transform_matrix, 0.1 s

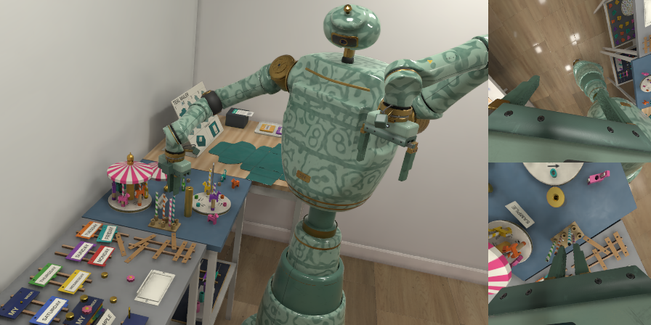R 430 -328 145, 0 0 -100, -23 97 0, 15. L 300 350 502, 0 0 -100, 0 -100 0, 110. Base. Camera 1250 880 948, -62 -66 -42, -76 65 11
right matrix: -0.973 -0.233 -0.004 0.430 -0.233 0.973 -0.004 -0.328 0.005 -0.003 -1.000 0.145; gripper: 0.015
left matrix: 1.000 0.001 0.000 0.300 0.001 -1.000 0.001 0.350 0.000 -0.001 -1.000 0.502; gripper: 0.110
base: 0.000 0.000 0.000

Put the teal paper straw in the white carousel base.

right matrix: -0.972 -0.235 0.003 0.431 -0.235 0.972 -0.006 -0.327 -0.002 -0.006 -1.000 0.143
